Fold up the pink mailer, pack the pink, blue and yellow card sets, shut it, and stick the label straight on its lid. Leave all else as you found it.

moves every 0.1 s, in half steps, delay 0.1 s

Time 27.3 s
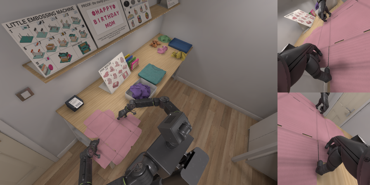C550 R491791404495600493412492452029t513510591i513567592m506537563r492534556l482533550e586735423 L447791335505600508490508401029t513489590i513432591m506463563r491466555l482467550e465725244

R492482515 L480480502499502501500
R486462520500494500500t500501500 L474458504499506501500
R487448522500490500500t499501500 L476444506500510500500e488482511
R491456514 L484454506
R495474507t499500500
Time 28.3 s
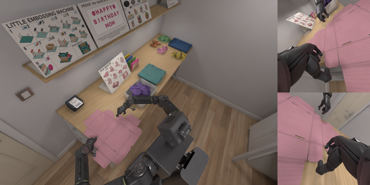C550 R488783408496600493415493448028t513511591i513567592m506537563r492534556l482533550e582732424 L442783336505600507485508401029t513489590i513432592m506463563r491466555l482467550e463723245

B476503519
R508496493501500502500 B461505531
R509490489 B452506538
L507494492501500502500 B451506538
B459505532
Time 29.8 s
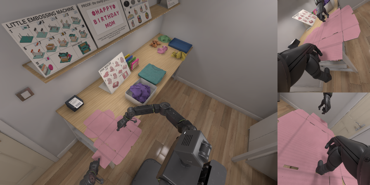C550 R493783374496600493424492436028t513511591i513567592m506537563r492534556l482533550e584732404 L457783297504600508500508400029t513489590i513432592m506463563r491466555l482467550e492722209

hold
hold
R504500499 L503500501
R503508501e496510498 L503508501e498512504
R501518502e496520498 L503518501e499522503
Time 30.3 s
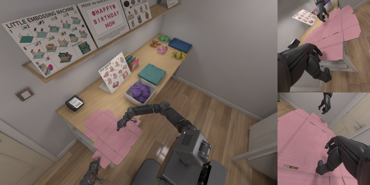C550 R493783374496600493424492436028t513511591i513567592m506537563r492534556l482533550e584732404 L457783297504600508500508400029t513489590i513432592m506463563r491466555l482467550e492722209

R502522499e496524498 L503522501e499526503
R502514499e497516499
hold
hold
L502498499
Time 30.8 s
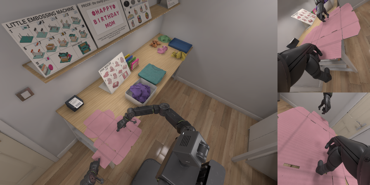C550 R493786374496600492424492436028t513511591i513567592m506537563r492534556l482533550e584735404 L457786297504600508500508400029t513489590i513432592m506463563r491466555l482467550e492726209

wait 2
R497496531500504500500 L488496539500504500500
R490494564500508500500 L472494578500508500500
R486492591500510500500 L462490609500510500500
R486492598500510500500 L457490617500510500500
R486490595500512500500 L458488618499510503500
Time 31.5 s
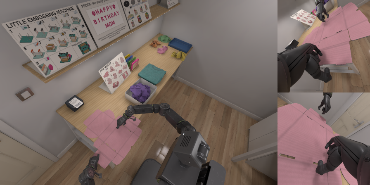C550 R492785380496600493422492438028t513511591i513567592m506537563r492534556l482533550e583735404 L454786304505600508497508400029t513489590i513432592m506463563r491466555l482467550e488730219

R488488594500512500500 L459488616499510503500e469508635
R487490593500512500500 L459488616499510503500e477500642
R486494588501510502500 L460492610501510502500e485496649
R491516563 L472514581
R495532537501504502500 L486532545
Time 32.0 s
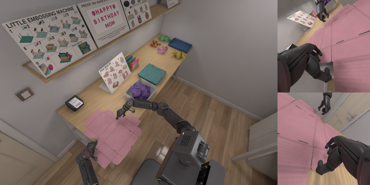C550 R488784403496600492417492445028t513511591i513567592m506537563r492534556l482533550e579733402 L444784332506600507489508401029t513489590i513432592m506463563r491466555l482467550e482733248

R500532512 L495532515501502504500
hold
hold
hold
hold
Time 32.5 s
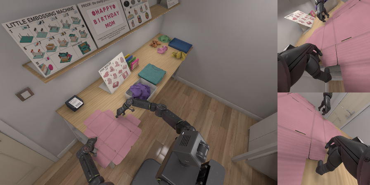C550 R487789408495600492416492447028t513511591i513567592m506537563r492534556l482533550e576734400 L441789338505600507486508401029t513489590i513432592m506463563r491466555l482467550e483734257

R505508497502502499500 L504508499500500500500
R506516494 L506516498
R501516487 L511514505
R495506482498502501500 L512506511502500499500
R495498484487500509500 L509498511513500491500
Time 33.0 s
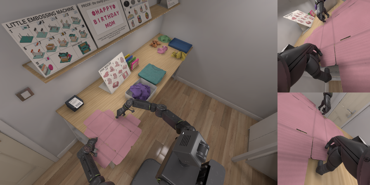C550 R487791407495600493415492448028t513511591i513567592m506537563r492534556l482533550e576735400 L442791338505600507486508401029t513489590i513432592m506463563r491466555l482467550e483735258

R496494491477500515500 L505492504523500485500
R498486494475500517500 L504484502525500483500t500499500
R497478492480500513500 L505476504520500487500
R498468489487500509500t502502499 L507466507513500491500
R495460484492500506500 L512458511508500494500
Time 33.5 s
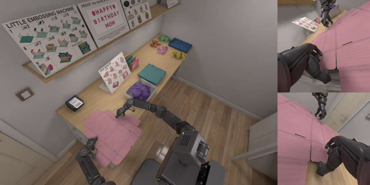C550 R486788406487597480416479450031t511509592i513567592m506537563r492534556l482533550e576737399 L443788340514597520488522403031t511491591i513432592m506463563r491466555l482467550e484738258

R491454479492500506500t503504498 L515452516508500494500t503497499
R487450473490500507500e499486506 L520450523508500494500t504496498
R481452464490500507500t505505498 L523454531510500493500t505495498
R475458459488500508500 L527458537512500492500t506495498
R471470452488500508500 L531470544512500492500t506495498
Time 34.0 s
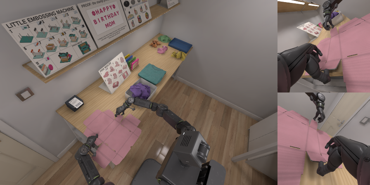C550 R484777402483595475417472451029t511511590i513567592m506537563r492534556l482533550e578735401 L445778343517595526488528405030t511490591i513432592m506463563r491466555l482467550e483736257

R469484449488500508500t505502499 L535484549512500492500e502504518
R465498444 L535498553t504500500
R465510444495502503500t503498501 L535508553505498497500t503503501
R462512446496510501500t502497501 L534508555502490496500t501504501
R470506450495518496500t500497501 L534506547498482494500t499503501
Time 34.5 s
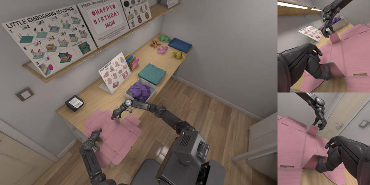C550 R477775392480593469418467453026t516514590i513567592m506537563r492534556l482533550e575736399 L452775354521593530490533406026t516486590i513432592m506463563r491466555l482467550e484736260

R481504467496524493500t499497500 L533512543493478497500t498503501
R490502485494526492500 L528520542488480500500t498502500
R496500501494528492500t499498500 L523524538484482505500
R498500504493526493500t499499500 L518528531483484507500t499501500
R499500503495518496500t498499500 L514530522483486507500
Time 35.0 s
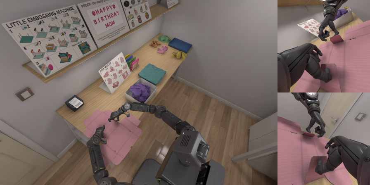C550 R473776387480593469409471470029t515511591i513567592m506537563r492534556l482533550e575736398 L457779363517595526504526403029t514489591i513432592m506463563r491466555l482467550e484736264

L510530515484486505500t499500500
Rt498500500 L508530512487488506500
R502498499 L507530510489488505500
L504522507492492506500
hold
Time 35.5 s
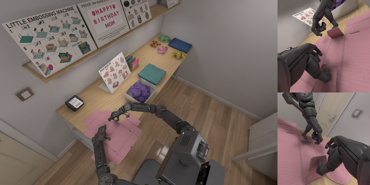C550 R473776388479593469407471476029t512510591i513567592m506537563r492534556l482533550e576736399 L459786367511598517512516402030t513490591i513432592m506463563r491466555l482467550e485735269

Lt500499500
Rt500501500
hold
hold
Rt501501499
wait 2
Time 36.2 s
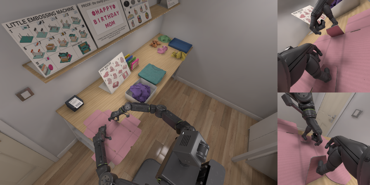C550 R473776388479593469407471476028t512511591i513567592m506537563r492534556l482533550e576736399 L459787367510598516513515402029t513489591i513432592m506463563r491466555l482467550e485735270

hold
Lt500500499
Rt500499500
hold
hold
Rt500499500
hold
Lt500501500
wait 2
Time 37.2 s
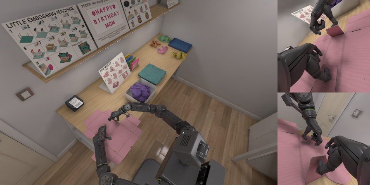C550 R473776388479593469407471476029t513511590i513567592m506537563r492534556l482533550e576736399 L459787367510598516513515402028t513488590i513432592m506463563r491466555l482467550e485735270

R499504496503498498500 L497462481503506498500t500501500e489484483
R494508492508496497500 L497430463506514498500e480474463
R488514482514492496500 L523428459499518506500e477466451
R484516472516492495500 L560454463488520510500e481468460
R486516471514492496500e468490485 L593492470478520517500
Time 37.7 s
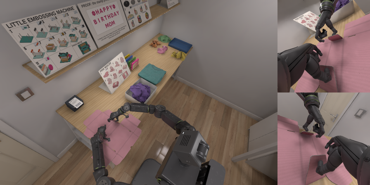C550 R471778386482595473408474471029t513511591i513567592m506537563r492534556l482533550e574736398 L460778362510598516506515401029t513489591i513432592m506463563r491466555l482467550e482732264

R490514478509496496500 L606522476472518519500
R492514484507500496500 L591556485478512514500
R493514486505502497500 L563578494487506509500
R493516486507504496500 L535578499
R493520486508506494500 L516560499
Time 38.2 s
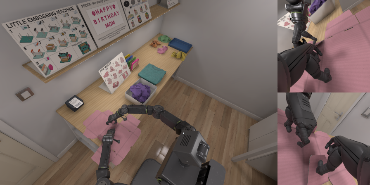C550 R469782382486597478407479468029t513511591i513567592m506537563r492534556l482533550e569734396 L478787358500600501495501400029t513489591i513432592m506463563r491466555l482467550e481730261

R493524486509508492500 L506534498
R491526487507510493500 L503516498498502501500
R494522492 L503516498i500501500
R496512498503504498500t500501500 Lt501500500
hold
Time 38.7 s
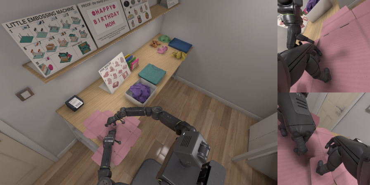C550 R467786380489598484405485472029t513511591i513567592m506537563r492534556l482533550e566734393 L479791358499600500495500400029t512489590i513432591m506463563r491466555l482467550e483733263

hold
hold
Li500502501
R500500500
Rt500499500 Lt501501501
hold
Li500502502
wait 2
Lt501500500
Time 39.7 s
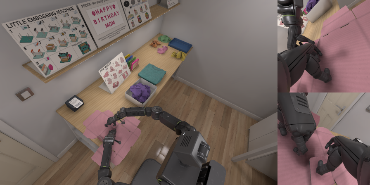C550 R467787380490598485405486473029t513511590i513567592m506537563r492534556l482533550e566734393 L479791358499600500495500400029t513489591i513432591m506463563r491466555l482467550e483733263

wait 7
Lt502499500
hold
hold
R523468516
R548440529499504498500 Lt501500500
R575430520501506497500
R593444499504508495500
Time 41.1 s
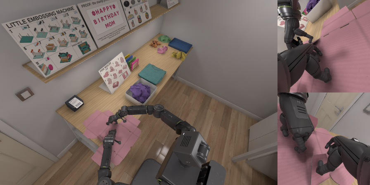C550 R472781383490598485404486474029t513511591i513567592m506537563r492534556l482533550e570732397 L479791358500600500494500400029t513489591i513432591m506463563r491466555l482467550e483733263

R604464472506510494500e588464557 Lt501499499
R610478452504510492500
R612486438506508494500 Li500501501
R612492433507508496500 Lt501500500
R607500427513508501500
